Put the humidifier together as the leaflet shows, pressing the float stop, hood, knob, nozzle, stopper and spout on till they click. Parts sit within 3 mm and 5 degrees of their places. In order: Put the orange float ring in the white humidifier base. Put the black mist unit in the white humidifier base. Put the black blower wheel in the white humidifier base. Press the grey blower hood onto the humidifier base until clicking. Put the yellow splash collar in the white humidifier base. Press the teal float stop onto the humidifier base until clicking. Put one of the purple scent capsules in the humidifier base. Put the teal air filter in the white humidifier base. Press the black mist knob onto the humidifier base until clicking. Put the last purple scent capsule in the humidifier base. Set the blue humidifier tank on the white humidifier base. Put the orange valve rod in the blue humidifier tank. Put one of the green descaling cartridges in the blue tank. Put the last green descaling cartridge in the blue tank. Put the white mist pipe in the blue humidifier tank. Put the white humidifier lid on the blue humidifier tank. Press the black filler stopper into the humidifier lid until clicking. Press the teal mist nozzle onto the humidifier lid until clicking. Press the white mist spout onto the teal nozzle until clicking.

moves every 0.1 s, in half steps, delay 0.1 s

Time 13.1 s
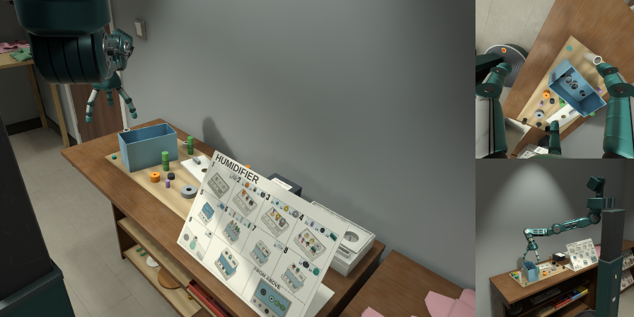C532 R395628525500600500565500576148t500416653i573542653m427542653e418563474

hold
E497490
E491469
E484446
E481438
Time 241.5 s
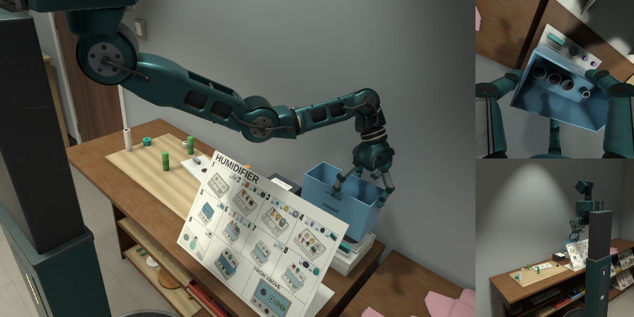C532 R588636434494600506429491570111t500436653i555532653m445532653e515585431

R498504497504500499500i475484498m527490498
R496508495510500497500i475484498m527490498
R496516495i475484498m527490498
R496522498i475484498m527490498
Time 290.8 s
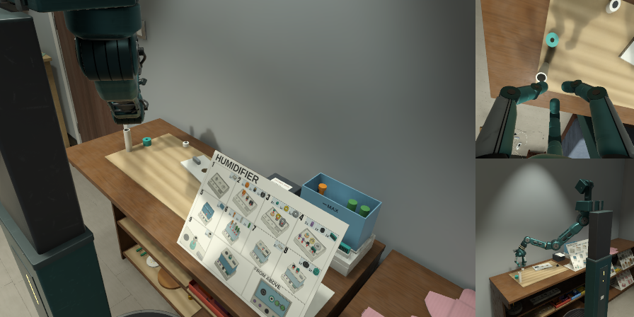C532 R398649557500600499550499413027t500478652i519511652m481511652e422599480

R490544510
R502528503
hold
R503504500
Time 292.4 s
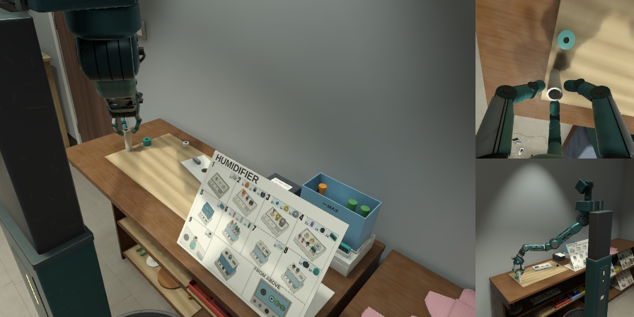C532 R395663559500600500549500413036t500473652i523513653m477513652e421599481

hold
Rt500503500i497499500m502499500
Rt500505500i496497500m504498500
Rt500505500m504498500
Rt500505500i495497500m504497500
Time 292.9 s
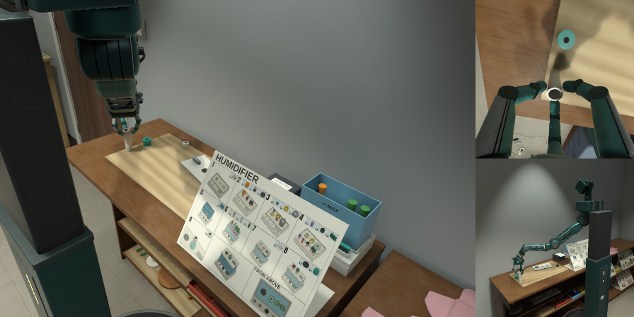C532 R395663559500600500549500413029t500477652i520511653m480511653e421599480

Rt500505500i495497500m504497500
Rt500505500i495497500m504497500
Rt500503499i496498498m504498498
Rt500508496i489494494m511494494
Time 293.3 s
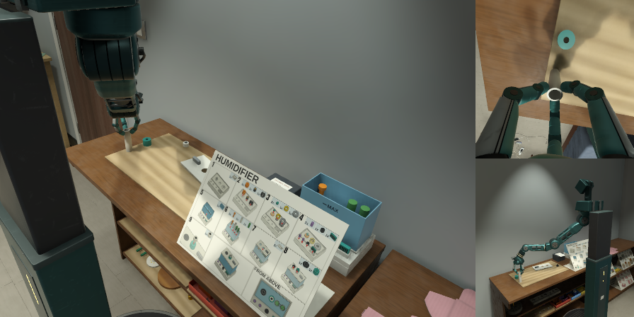C532 R395663559500600500549500413024t500480653i517510654m482510653e421599480

Rt500513493i482490489m517490490
Rt500515492i481489488m519489489
Rt500510495i487492493m513493493
Rt500509496
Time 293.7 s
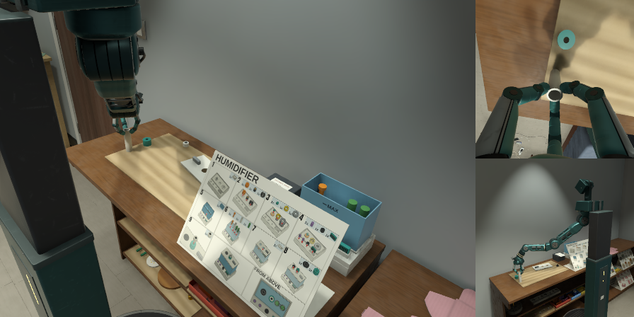C532 R395663559500600500549500413021t500481652i516509652m483510652e421599480

hold
hold
R503478498
R508454494
R529440482497500500500
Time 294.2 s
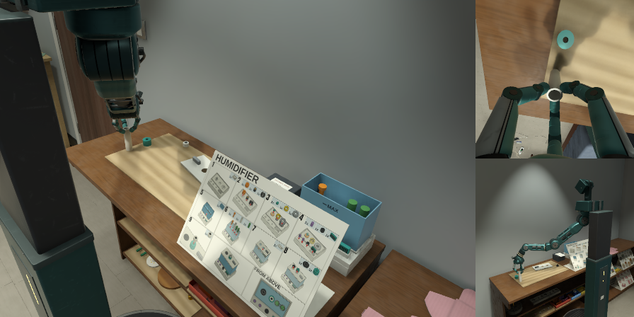C532 R396656558500600500549500413021t500481652i516509652m484509652e422600479

R550438466496500498500t500511495i486492492m514492493
R570448450496504498500t500513494i484490491m516491492
R584462439496508498500t500514493i482489490m517490490
R591474431499510498500
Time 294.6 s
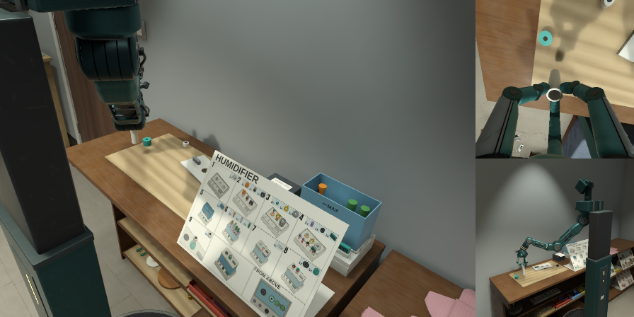C532 R409647549501600499546498411020t500481652i516509652m484509652e429609472

R590482429499514498500
R590486429499518498500
R588486431499520498500
R588488431500520500500
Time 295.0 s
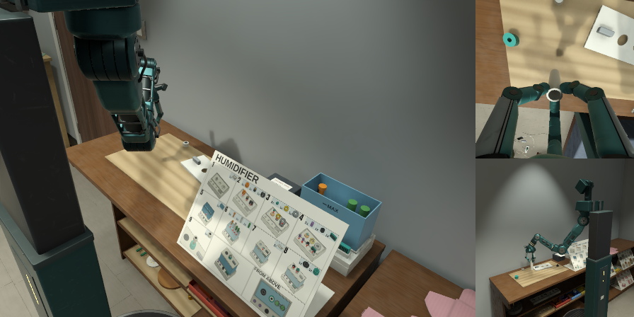C532 R428643534501600500536499407020t500481652i516509652m484509652e437619461

R590488429500522500500
R590488429497524500500
R589488432497526500500
R589488432499526498500
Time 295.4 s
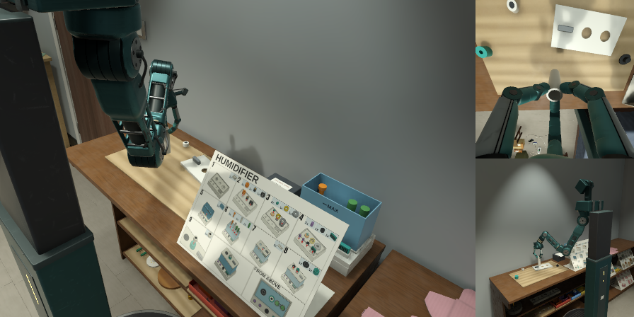C532 R447640519500600500519500402020t500481652i516509652m484509652e444624451

R589488432499526498500
R589488432500528500500
R590490429500528500500
R590490429499528498500
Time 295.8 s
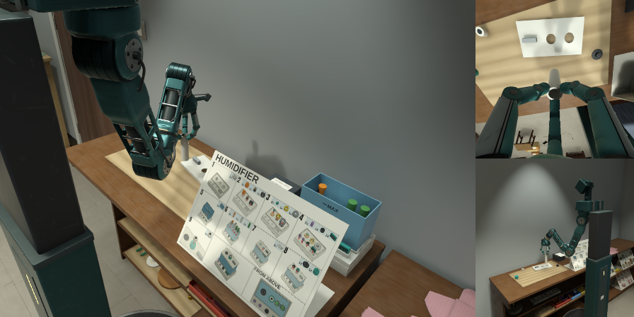C532 R465638504500600501499501400020t500481652i516509652m484509652e450627442

R591488431497528500500
R589488432498528501500
R589488432500528500500
R589488432499528498500
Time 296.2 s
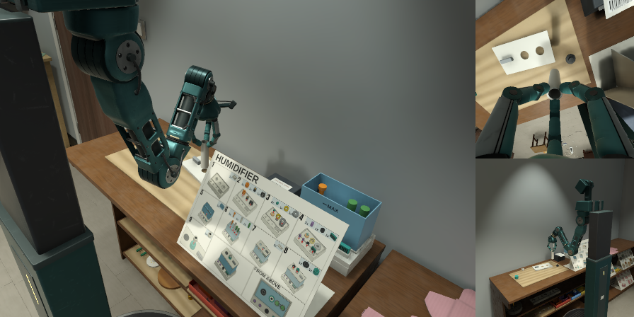C532 R484635490499600501478501402020t500481652i516509652m484509652e456628437

R589488432499528498500
R589486432499528498500
R590486434500528500500
R590486434500528500500
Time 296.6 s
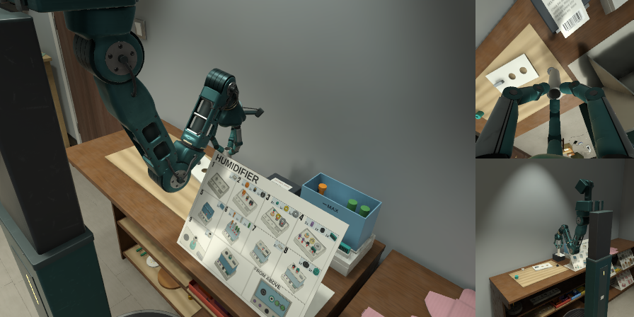C532 R504632475499600502459501409020t500481652i516509652m484509652e464626434

R589486432499528498500
R590482434500528497500
R589480435500526497500
R587478436502522496500
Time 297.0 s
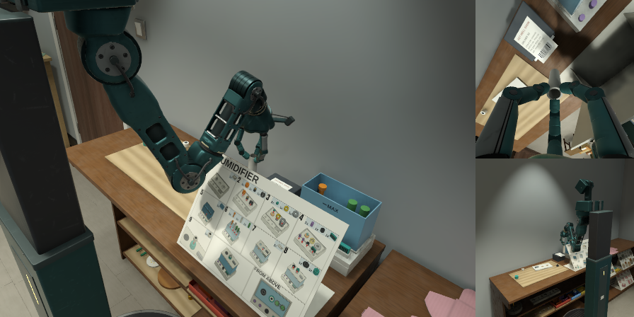C532 R523629461500600502441502419020t500481652i516509652m484509652e475623430

R589476435500516497500
R586472435501510502500t500512494i486491492m514491492
R586468435502506506500t500510495i487492493m512492493
R589464442499498506500t500510496i488492494m511492494
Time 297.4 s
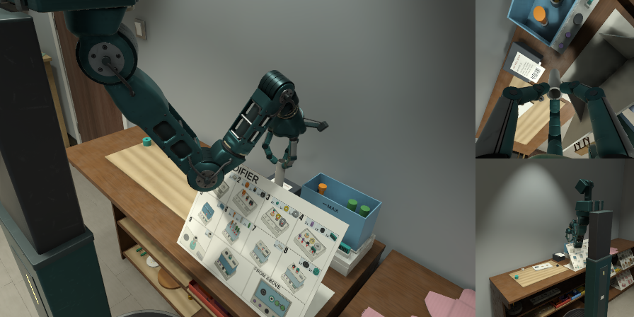C532 R541623447499600504434502425021t500481652i516509652m484509652e489616424

R595460453497490505500i488492494m511492494
R601464474494480499500t500511495i487492493m512492493
R606474493493470495500t500512494i485491492m514491492
R605498504494462492500t500514493i483489490m516489491
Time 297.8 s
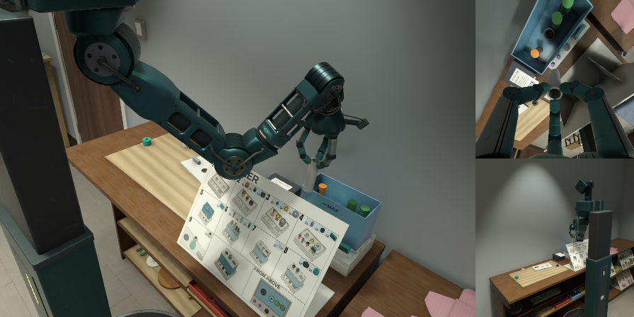C532 R563616440497600500445498416021t500481652i516509652m484509652e506601421

R597528510495456491500i483489489m517489490
R574562510499458493500i483489489m517489490
R549580510503464498500i483489490m517489490
R526576507504476499500
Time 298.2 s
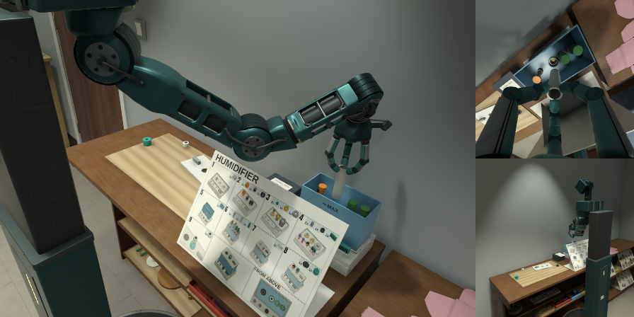C532 R580626442499600498472498404020t500481652i516509652m484509652e513591421

R509558505
R502534503502496499500
R498516501502498499500t500512494i486491492m514490492
Rt500510496i489492494m511492494
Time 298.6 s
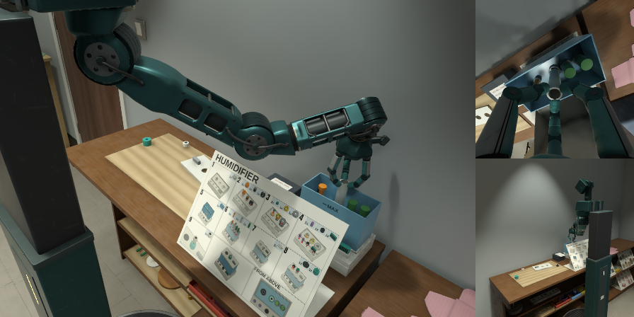C532 R581635442500600500477500403020t500481652i516509652m484509652e513591421

Ri489492494m511492494
Ri489492494m511492494
Ri489492494m511492494
Rt500510495i489492494m511492494
Ri489492494m511492494
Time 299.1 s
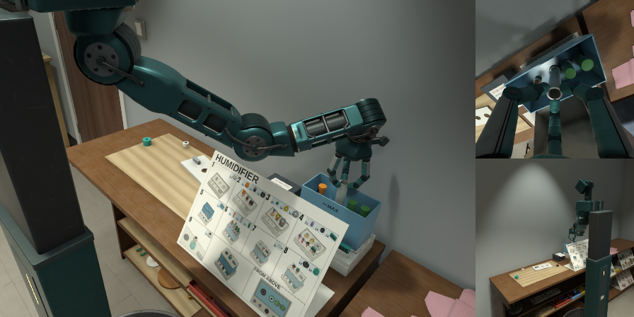C532 R581635442500600500477500403021t500481652i516509652m484509652e513592421

Ri489492494m511492494
R497502500502500493500i489492494m511492494
R490504497504500489500i489492494m511492494
R486504496504500486500i489492494m511492494
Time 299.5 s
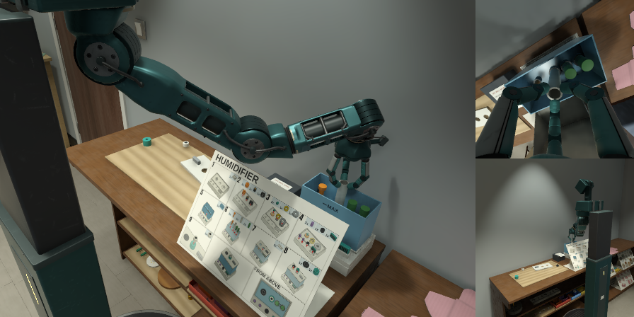C532 R580635442504600502477503403021t500481652i516509652m484509652e510595420

R486502498504500486500i489492494m511492494
R489504499504500489500i489492494m511492494
R492504499502500493500i489492494m511492494
R496504498i489492494m511492494
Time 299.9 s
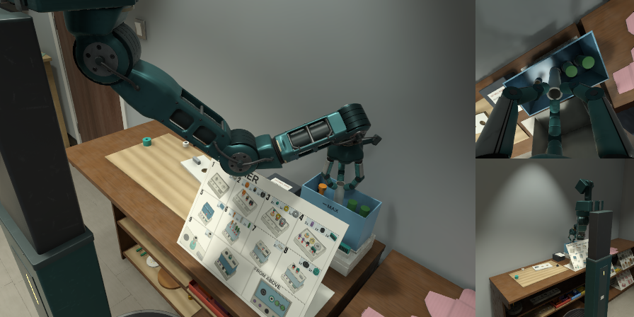C532 R578636442512599505477507403021t500481652i516509652m484509652e505602419

R496504498i489492494m511492494
R500502500500500503500i489492494m511492494
R507502502498500507500i489492494m511492494
R511502504497500512500i489492494m511491494
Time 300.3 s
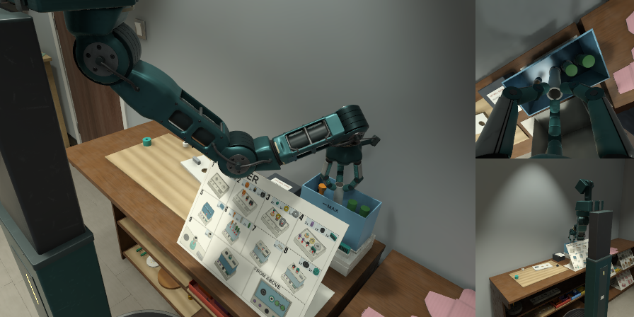C532 R578636442510599504477506403021t500481652i516509652m484509652e506601419

R514504504497500512500i489492494m511491494
R514506504497500512500i489492494m511491494
R508508504497500510500t500512494i486490492m514490492
R504512505t500514494i484489491m516489491
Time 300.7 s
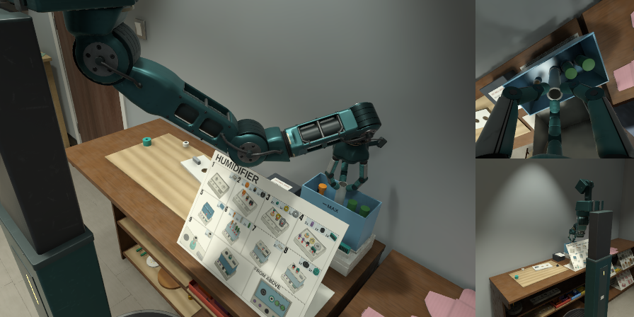C532 R580636442502600502477502403021t500482651i516509652m484509652e511594420

R501516502498500501500t500514493i483489490m517488490
R501500502500500500500i483489491m516488491
Ri483489491m516488491
Ri483489490m516488490
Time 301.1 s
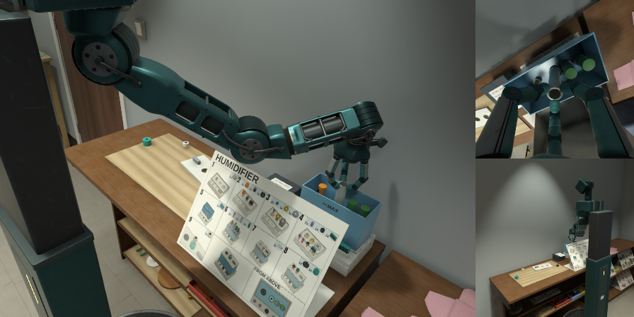C532 R581636442502600502477502403020t500482651i516509652m484509652e511593420

Ri483489490m516488490
Ri483489490m516488490
Ri483489490m516488490
Rt500513494i484489491m516489491
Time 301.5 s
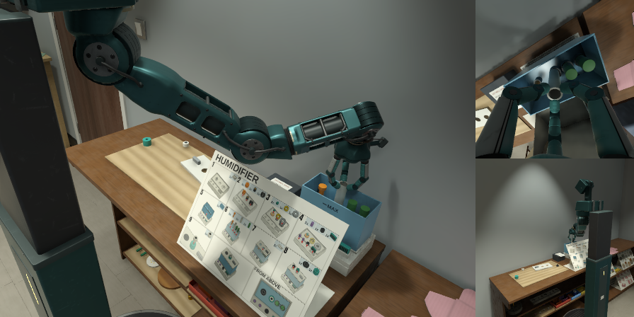C532 R581636442502600502477502403020t500482651i516509652m484509651e511593420

R498500501498500501500t500509496i489492494m511492494
R498498501t500511495i487491493m513491493
R497498502499500496500t500513494i485490491m515489492
R493498501497500490500t500510496i489492494m511491494
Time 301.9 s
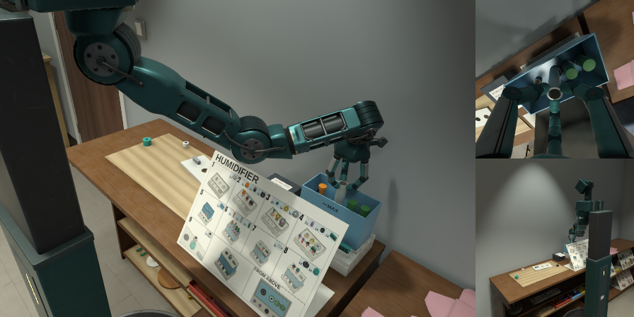C532 R580636443502600501477502403021t500481651i516509652m484509652e511594420

R487500500496500488500i489492494m511491494
R486502501496500485500i489492494m511491494
R487504500497500487500i489492494m511491494
R492504499498500491500i489492494m511491494
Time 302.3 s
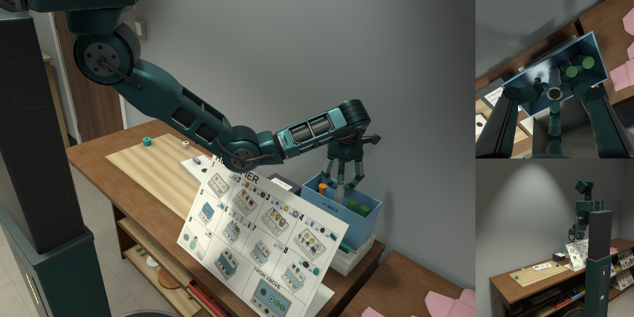C532 R578636442512599498477501403021t500481652i516509652m484509652e505602421

R496504501499500496500i489492494m511491494
R496504501i489492494m511491494
R498502501500500503500t500511495i488491493m512491493
R506504501501500507500t500512494i486490492m514490492
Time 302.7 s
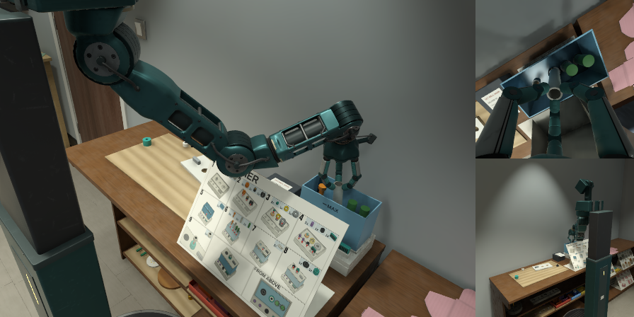C532 R577637442514599498477501403021t500481652i516509652m484509652e504603421

R512504499501500512500t500510495i489492494m511491494
R514502499500500513500i489492494m511491494
R514500499500500513500t500510496i489492494m511491494
R510502500500500510500i489492494m511491494
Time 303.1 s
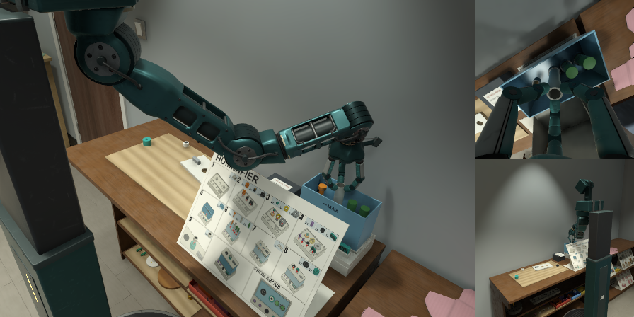C532 R580638442505600498477499403021t500481652i516509652m484509652e509597421

R504506499i489492494m511491494
R502510499501500502500i489492494m511491494
R502510499i489492494m511491494
R500510500i489492494m511491494
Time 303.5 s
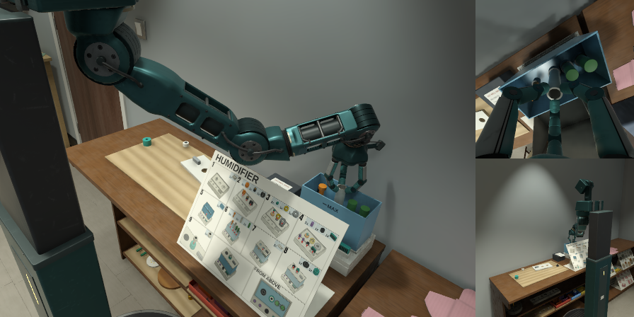C532 R580639442502600499477499403021t500481652i516509652m484509652e510595421

R500510500i489492494m511491494
R500510500i489492494m511491494
R500510500i489492494m511491494
R500510500i489492494m511491494
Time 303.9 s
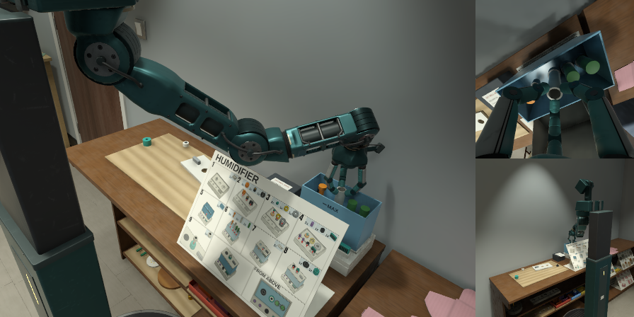C532 R580642442502600499477500403021t500481652i516509652m484509652e510595421

Rt500511495i488491494m511491494
Rt500512494i486490492m513490492
Rt500514493i485489491m515488491
Ri483488490m516488490
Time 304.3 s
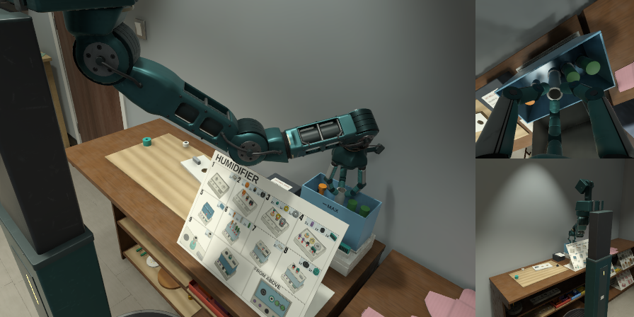C532 R580642442502600499477500403020t500482651i516509652m484509651e510595421

Rt500509496i489492494m511492494
Rt500502499i497498499m503498499
R497504500t500499500i501500500m499500500
Rt500499500i501501500m499501500
Rt500498500i502501500m498501500
R500502500t500498500i502501500m498501500
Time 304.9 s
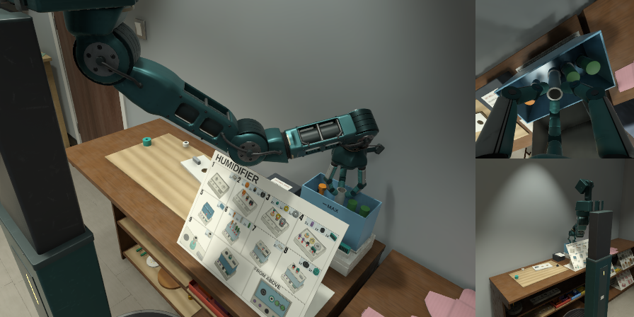C532 R580642442502600499477500403025t500480652i518510652m482510652e510595421

Rt500495500i505503500m496502500
R500496500m496502500
R500492500
R500490500t500498500
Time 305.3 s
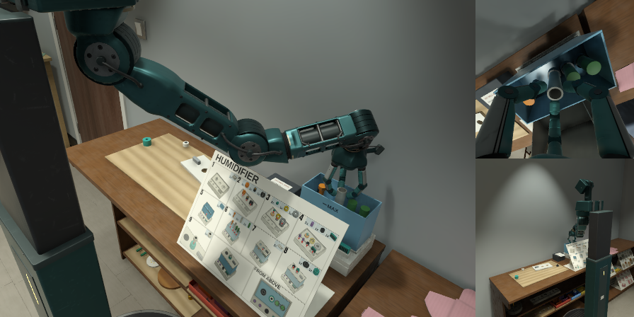C532 R580642442502600499477499403034t500475652i522513652m478512652e510595421

R500488500
R500484500
R500482500
R500484500
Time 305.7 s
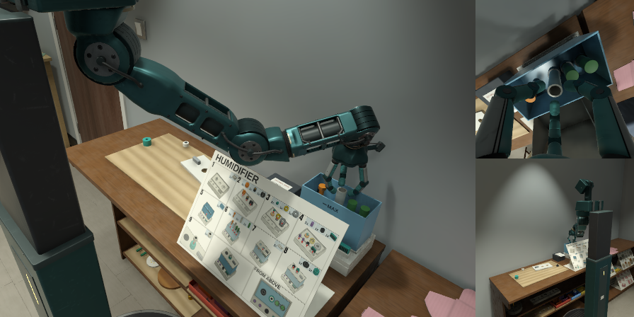C532 R580639442502600499477499403036t500473652i523513652m478513652e511594421

R500490500
hold
hold
R484490500501502502500t500498500i502501500m497501500
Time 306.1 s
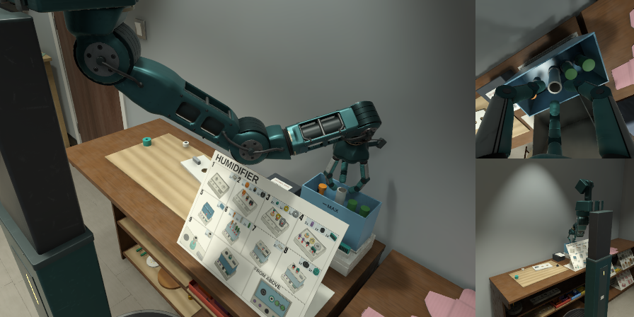C532 R580637442502600499477500403036t500473652i523513652m478513652e511594421

R463482498502506503500t500492500i507504500m493504500
R435476495504510505500t500487500i511506500m488507500
R411476496507512505500t500484500i514508500m485508500
R396482503505512503500t500483500i515509500m484509500
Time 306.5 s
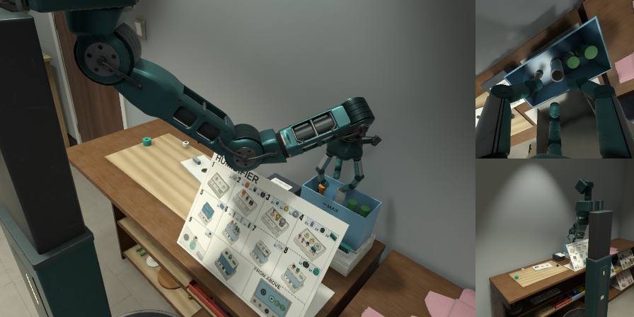C532 R570633442500600501472501404056t500463652i531518652m469518652e503604420

R392492514504512502500t500483500i516509500m484509500
R394502533502510499500t500483500i516509500m484509500
R399508549499508498500t500483500i516509500m484509500
R405510560497506500500t500483500i516509500m484509500
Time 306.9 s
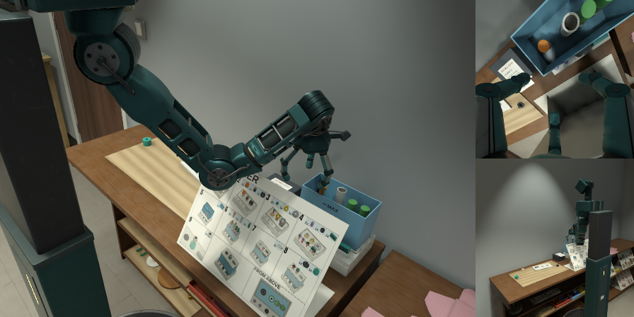C532 R548632446502600504464504407101t500441652i550529653m449529652e487617422

R410512566t500486501i516509500m485509500
R415516570498500501500t500487501i514508500m486508500
R418518570498496501500
R419520571500492503500t500492499
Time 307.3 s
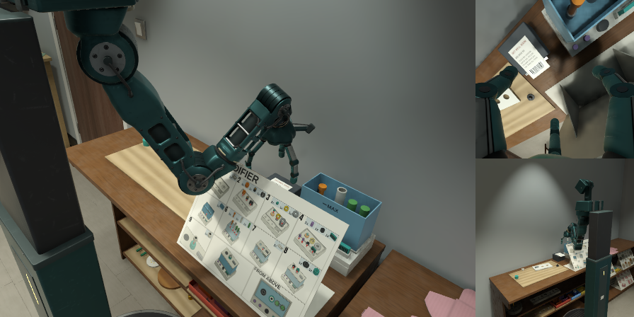C532 R529635460502600502463503407144t500421653i570540653m430541652e474624428

R420522573501490502500t500496499
R421522575502486499500
R423520576502482499500
R425520577502476499500
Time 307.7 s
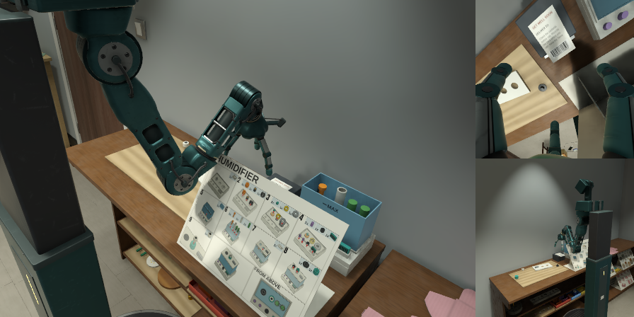C532 R512639476503600502471503404148t500416652i572542653m428542652e463627432

R427524578499468498500
R431528580499462498500
R436532584497458500500
R440534585497454502500
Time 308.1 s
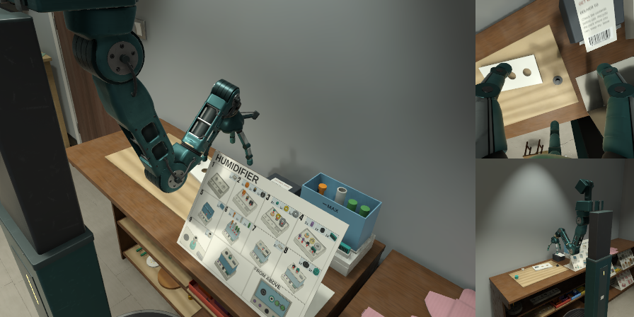C532 R496645493504600501495502400148t500416652i572542653m428542652e458627437

R443536586498452504500
R446538586498454504500
R446540586498454504500
R446544586501456504500
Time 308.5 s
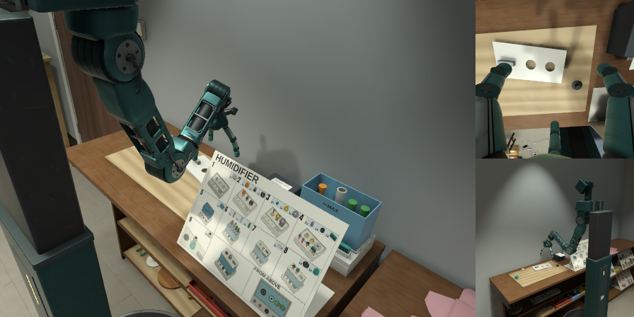C532 R484653511501600499529498404148t500416652i572542653m428542652e458624446

R449548584502458503500
R459560571502466503500
R469570555504476502500
R484566531504488499500
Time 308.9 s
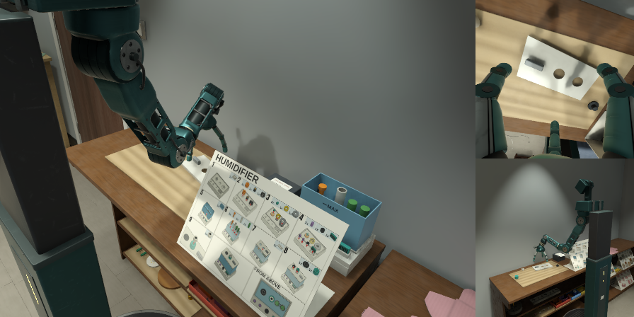C532 R473665528500600498555499416148t500416652i572542653m428542653e457620455

R493552513503494500500
R500530503
R503512500
hold
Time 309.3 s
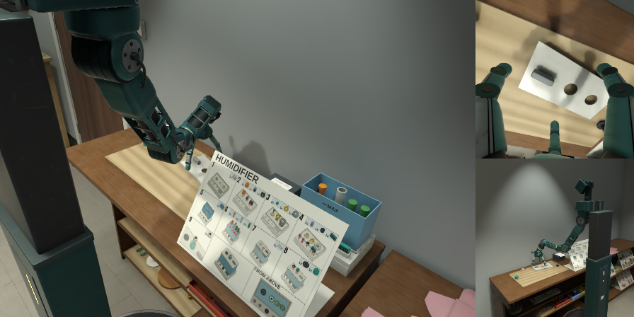C532 R471674531500600499558500419148t500416652i572542653m428542653e457620456

hold
hold
R501514502t500506500i497498499m504498500
R503528500
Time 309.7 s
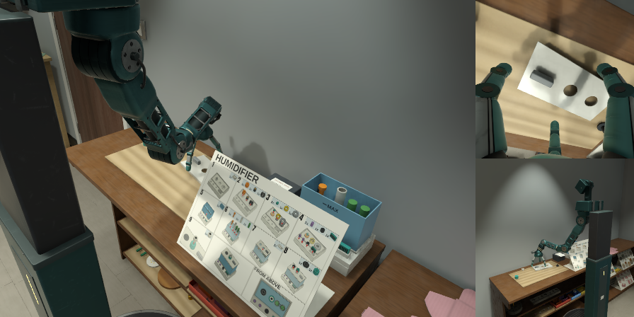C532 R472675531500600500558500419147t500418652i571541653m429541653e457620456

R502534499t500505500i497498500m504498500
R500534500t500503500i496498500m504498500
R500530500t500503500i495497500m504498500
R500520500m504498500
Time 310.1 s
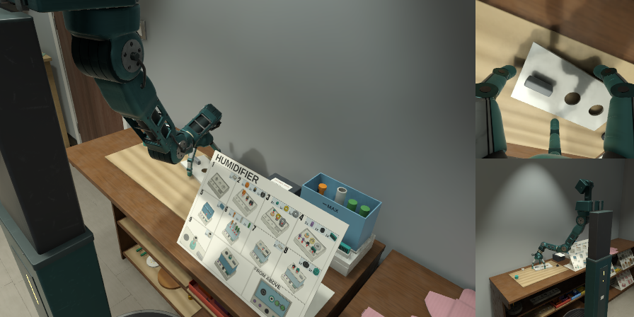C532 R472683531500600500558500419133t500425652i564537653m435537653e457620456

R500510500t500503500i496498500m503498500
Rt500503500i496498500m503498500
Rt500503500i495497500m503498500
Rt500503500i495497500m504498500
